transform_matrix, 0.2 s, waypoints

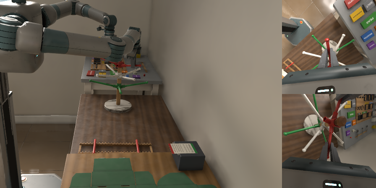R 621 342 325, 9 49 -86, 35 80 49, 11. L 458 438 324, -2 1 -100, 50 87 0, 11. Base. Camera 438 -1297 803, 14 92 -38, 99 -12 8
right matrix: -0.932 0.352 0.089 0.621 0.348 0.796 0.495 0.342 0.104 0.492 -0.865 0.325; gripper: 0.011
left matrix: -0.866 0.499 -0.020 0.458 0.499 0.867 0.011 0.438 0.023 -0.001 -1.000 0.324; gripper: 0.011
base: 0.000 0.000 0.000

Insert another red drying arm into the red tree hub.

right matrix: -0.935 0.346 0.075 0.616 0.336 0.802 0.494 0.345 0.111 0.488 -0.866 0.322; gripper: 0.000
left matrix: -0.866 0.500 -0.008 0.464 0.500 0.866 0.004 0.436 0.010 0.000 -1.000 0.323; gripper: 0.000
